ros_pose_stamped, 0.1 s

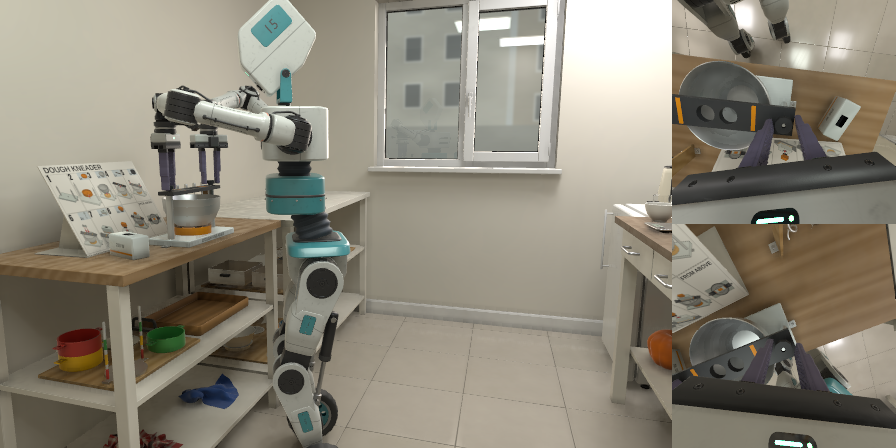R 340 -188 1055, 0 0 -100, -82 -57 0, 40. L 445 41 1055, 0 0 -100, 17 99 0, 40. Base. Camera 109 1724 1189, -12 -98 -16, -99 12 0
right_pose: {position: {x: 0.3400, y: -0.1881, z: 1.0550}, orientation: {x: -0.885, y: 0.466, z: -0.001, w: 0.002}}
right_gripper: {position: 0.0404}
left_pose: {position: {x: 0.4445, y: 0.0408, z: 1.0548}, orientation: {x: 0.085, y: 0.996, z: -0.001, w: 0.001}}
left_gripper: {position: 0.0404}
base: {forward: 0.0000, left: 0.0000, turn_left: 0.000}

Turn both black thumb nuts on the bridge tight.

right_pose: {position: {x: 0.3405, y: -0.1883, z: 1.0551}, orientation: {x: -0.969, y: 0.247, z: 0.000, w: 0.002}}
left_pose: {position: {x: 0.4447, y: 0.0408, z: 1.0546}, orientation: {x: -0.137, y: 0.991, z: -0.001, w: 0.001}}
